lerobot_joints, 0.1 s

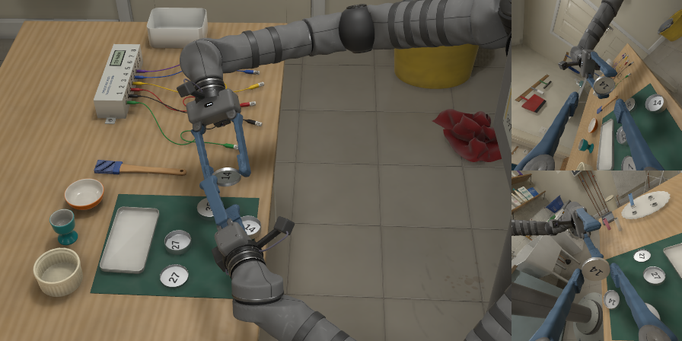R joints 63 31 -59 59 -87 102 -93, 605 -95 163, -22 86 -46, 93 5 -37, 55. L joints 36 30 -43 90 -76 43 -146, 610 -11 176, 32 -95 -7, -40 -6 -91, 74. Camera 455 1013 1238, 6 -72 -69, -100 -4 -4
{"right_j1.pos": 63.5, "right_j2.pos": 30.8, "right_j3.pos": -59.0, "right_j4.pos": 59.0, "right_j5.pos": -86.9, "right_j6.pos": 101.8, "right_j7.pos": -92.5, "right_grip.pos": 44, "left_j1.pos": 36.3, "left_j2.pos": 30.0, "left_j3.pos": -42.9, "left_j4.pos": 90.2, "left_j5.pos": -76.2, "left_j6.pos": 43.1, "left_j7.pos": -146.2, "left_grip.pos": 59}

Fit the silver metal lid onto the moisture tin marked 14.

{"right_j1.pos": 67.5, "right_j2.pos": 31.6, "right_j3.pos": -64.1, "right_j4.pos": 64.1, "right_j5.pos": -93.9, "right_j6.pos": 100.7, "right_j7.pos": -86.3, "right_grip.pos": 37, "left_j1.pos": 35.2, "left_j2.pos": 31.7, "left_j3.pos": -41.5, "left_j4.pos": 90.8, "left_j5.pos": -74.9, "left_j6.pos": 44.8, "left_j7.pos": -148.0, "left_grip.pos": 59}
